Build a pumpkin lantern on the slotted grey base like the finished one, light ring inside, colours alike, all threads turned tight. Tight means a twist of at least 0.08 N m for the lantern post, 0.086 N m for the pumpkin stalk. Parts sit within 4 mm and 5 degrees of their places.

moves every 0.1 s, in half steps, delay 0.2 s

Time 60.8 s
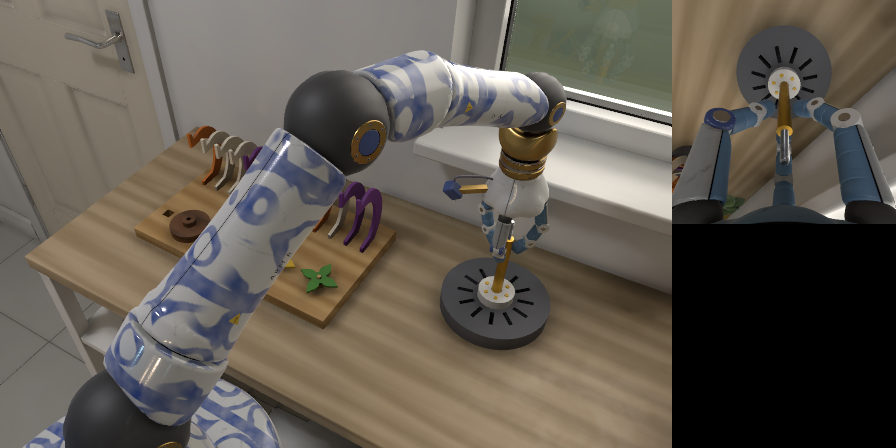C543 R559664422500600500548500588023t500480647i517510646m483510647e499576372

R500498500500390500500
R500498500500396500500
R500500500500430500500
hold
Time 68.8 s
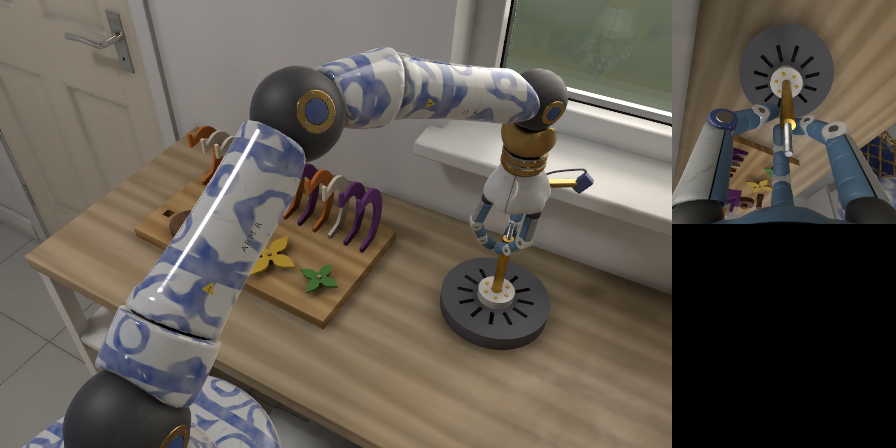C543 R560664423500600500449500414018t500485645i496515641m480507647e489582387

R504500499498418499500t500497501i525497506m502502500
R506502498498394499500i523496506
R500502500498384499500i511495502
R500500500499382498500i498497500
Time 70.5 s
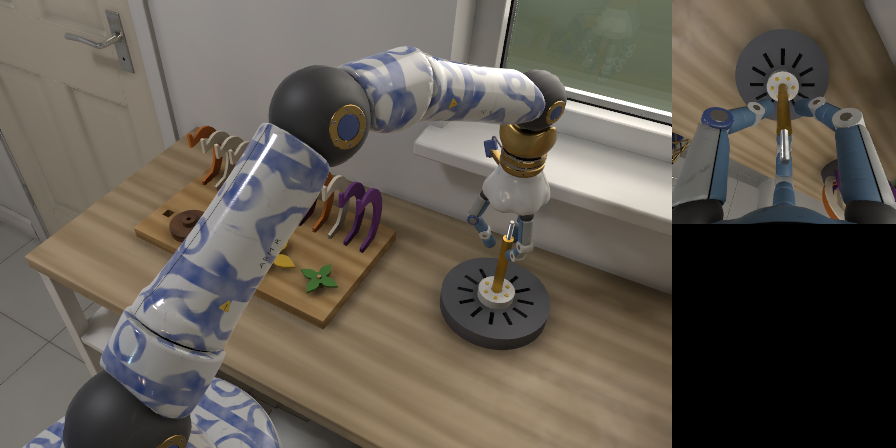C543 R560664423500600501596500472027t500479647i519511647m481511647e495577379

Rt500505500i495497500m505497500
Rt500505500i495497500m505497500
Rt500505500i495497500m501499499
R500500500t500504498i495497497m507496496
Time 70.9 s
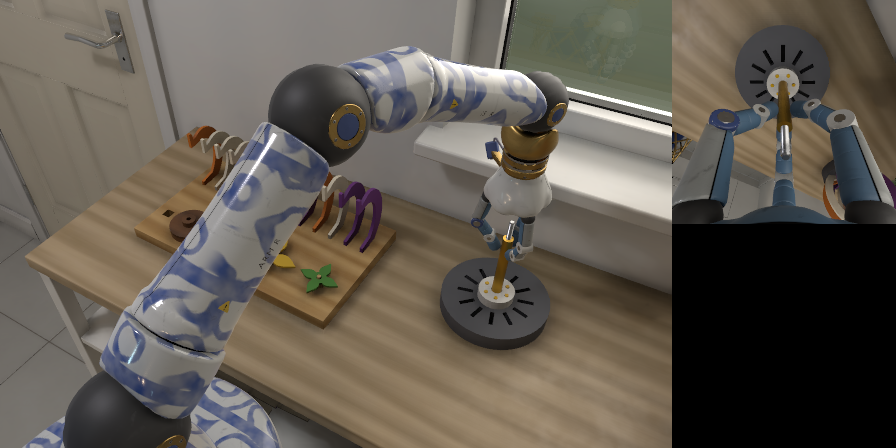C543 R560664422500600501596500472017t500484647i514508647m486508647e495577378

Rt500511493i485492490m517490489
Rt500515491i481489486m522487486
Ri481490488m521488487
hold
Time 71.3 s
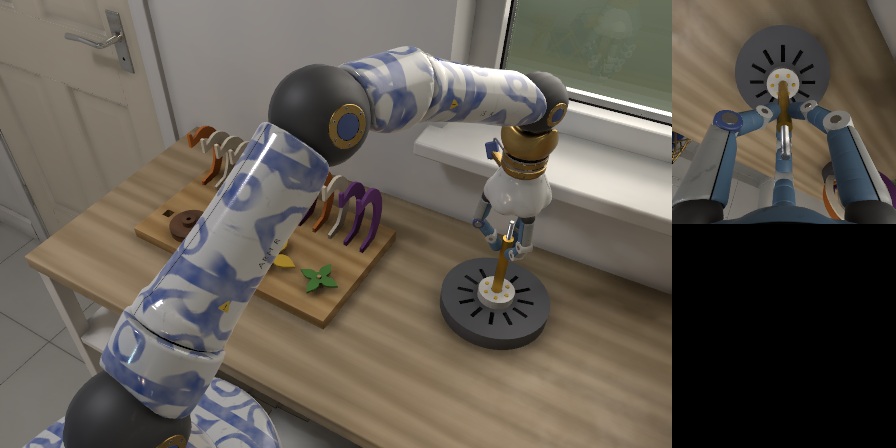C543 R560664422500600501596500472011t500487646i511506646m488507647e495577378

hold
R499498498
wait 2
R502498499500514500500
R502498499500528500500
R500498500500536500500
R500498500500536500500t500516491i479489486m522488486
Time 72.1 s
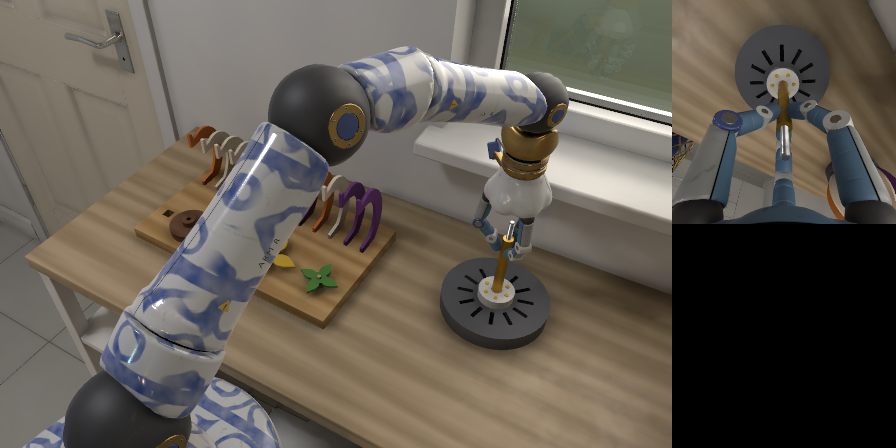C543 R560664422500600501594500466010t500487646i511506646m488506647e495577378

R502498499501536502500t500514493i481491488m520489488
R502496499502536501500
R501496498502536499500
R500498500500534500500t500515491i480490487m521489486
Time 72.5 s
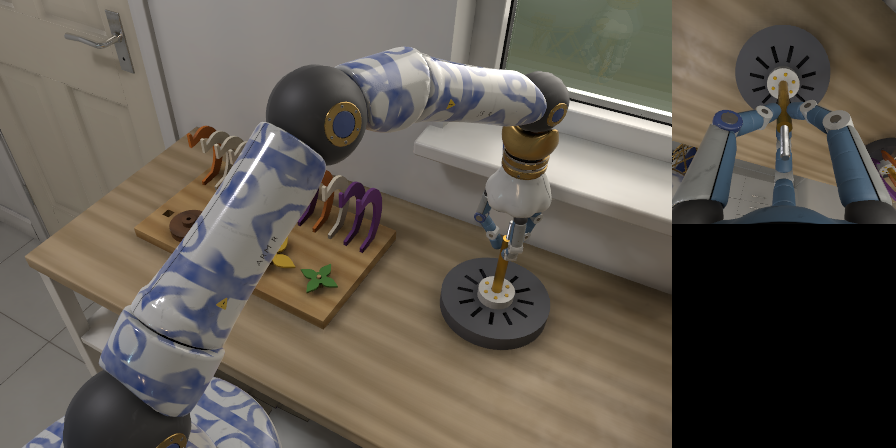C543 R560664422499600501582501442010t500487646i511506646m488507647e494578380

R500498500500522500500t500518490i478489485m523487484
Rt500514492i481491488m519489488
Rt500515492i480491487m521488487
Rt500514492i481491488m519489488
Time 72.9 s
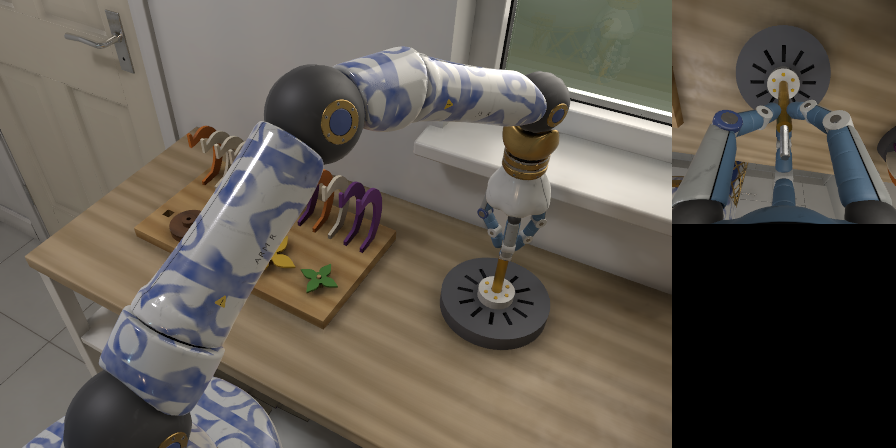C543 R560664422500600501569501428010t500488646i511506646m488507647e494578381

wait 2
R502496499500524500500
R501496498500546500500
R501498498502558499500t500515491i480491487m521489486
R501498498502558499500t500518490i477490485m523487484
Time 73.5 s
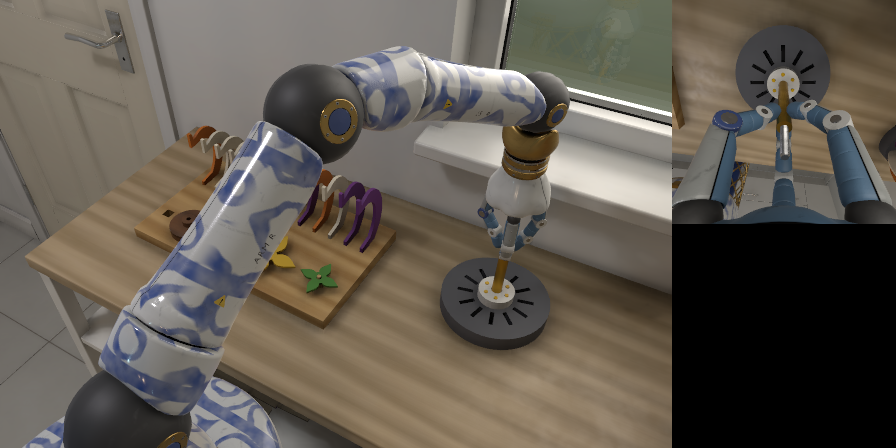C543 R560664422500600500565500424010t500487646i511506646m488506647e493578381

R501496498502558499500t500519489i475488483m525486482
R501496498500558500500t500520488i474488481m526485481
R501496498501560502500
R501496498502560501500i473490481m524483481
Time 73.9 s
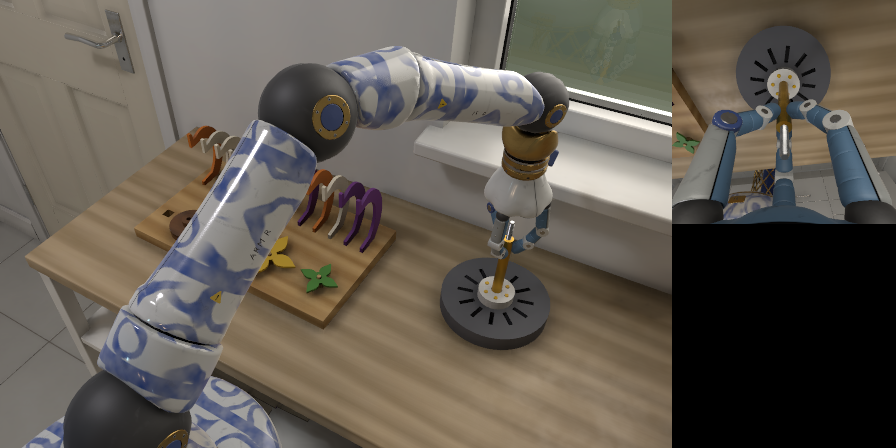C543 R560664422500600501529501404010t500487646i512505646m489507647e492579383

R501496498502560499500
R501496498500558500500i471493481m521481482
R501496498500558500500
R501496498500558500500t500520488i470494481m519479482
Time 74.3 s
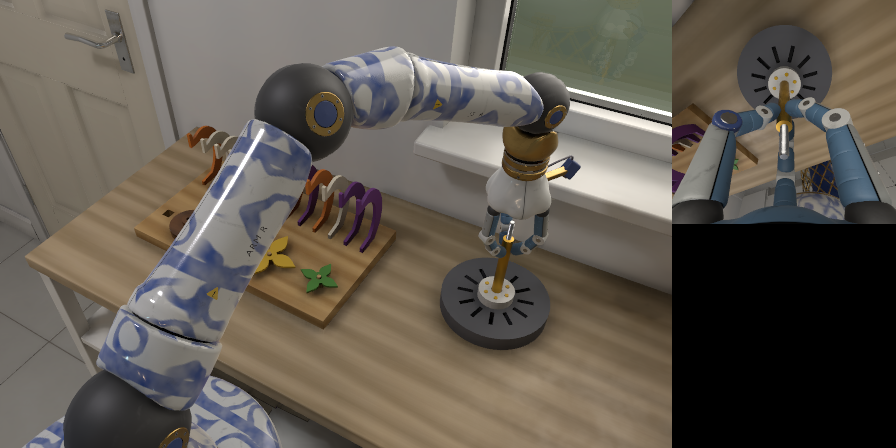C543 R560664422500600501488501401010t500487646i513502646m491509646e491580384

R501496496500544500500
R501496496500530500500i469495481m519478482
R499500498500494500500i469496481m518477483
hold
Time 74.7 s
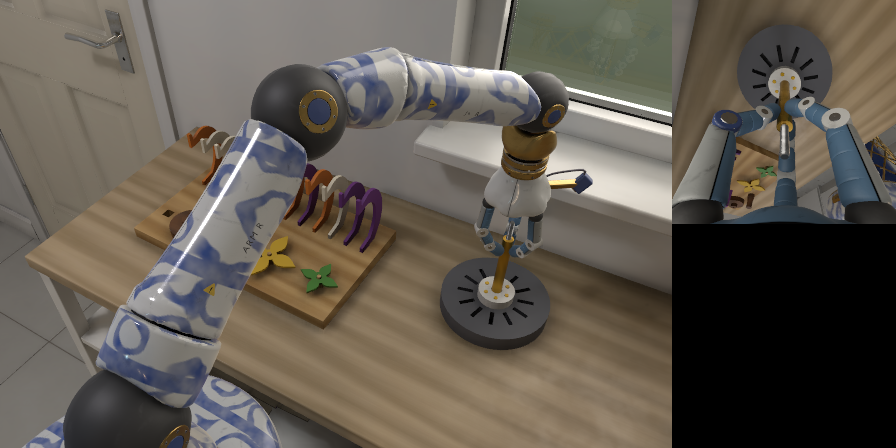C543 R560664422500600500452500412010t500488646i514502646m492510646e489581386

Rt501520488i469498481m518475482
hold
Rt501520488i469498481m518474482
R499498498500502500500
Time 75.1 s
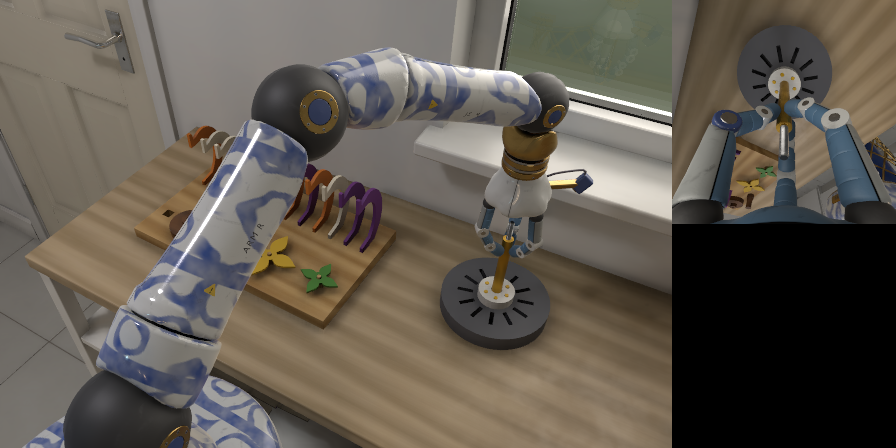C543 R560664422500600500455500411009t500487646i513502646m492510646e490581386

R500498500500510500500t501520488i469499481m518473481
R500498500500514500500
R498498499500510500500
Rt501520488i468500481m517472480
Rt501520488i468501482
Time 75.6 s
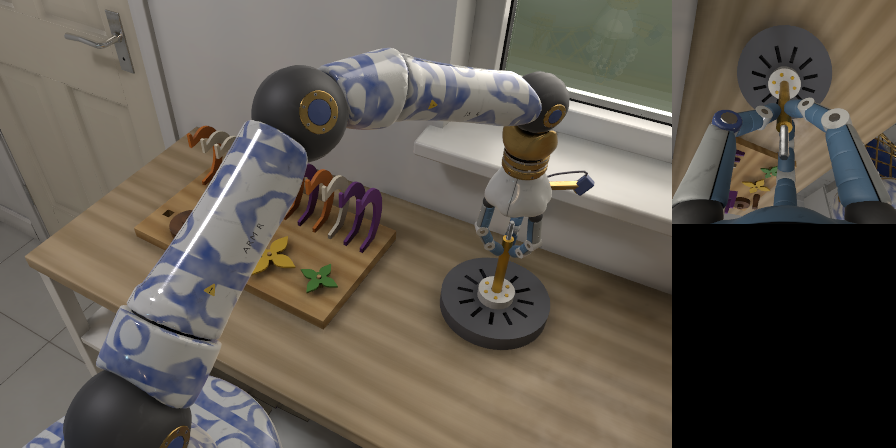C543 R560664422500600500451500413009t500488646i512502646m491509646e490582386

Rt501520488m517471481
Rt501520488i468502481m517471480
Rt502520488
Rt502521488i468503482m516470480
Rt502521488
Rt501515492i476498487m516480486
Rt500504498i493500497m504494497
R500500500500502500500t500499500i500501500m499500500
R500500500t500499500i501501500m498500500
Rt500499500i501502500m498500500
Rt500498500i501502500m498500500
R499498498t500495500i504505500m494502500
